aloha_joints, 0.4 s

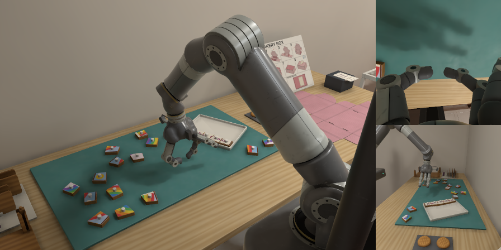R joints -31 35 -32 103 -2 58 68, 587 23 82, -4 -14 -99, 3 -99 14, 21, tips 0 -23 157, 30 122 160, 0 21 160, -30 125 157. Torso joints 769. Base. Camera -216 596 806, 70 -51 -51, -59 -81 0
[-0.545, 0.615, -0.555, 1.806, -0.040, 1.007, 1.189, 0.14, 0.000, -0.023, 0.157, 0.030, 0.122, 0.160, 0.000, 0.021, 0.160, -0.030, 0.125, 0.157, 0.769, 0.000, 0.000, 0.000]

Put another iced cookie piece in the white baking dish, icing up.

[-0.765, 0.684, -0.620, 1.732, 0.007, 1.186, 1.641, 0.14, 0.000, -0.023, 0.157, 0.030, 0.126, 0.156, 0.000, 0.021, 0.160, -0.030, 0.124, 0.157, 0.769, 0.000, 0.000, 0.000]
